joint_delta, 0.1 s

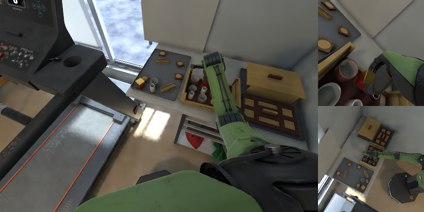R joints 29 28 81 -81 22, 591 -439 84, -10 -17 -98, 84 -55 1, 39, tips 15 19 124, 23 73 125, 6 73 125, -10 44 56. Torso joints 708. Base. Camera 118 -18 650, 52 -14 -84, -26 -97 0

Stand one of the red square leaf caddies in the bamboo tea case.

R500498496504499486t502518496i499491498m499491497 B500500500
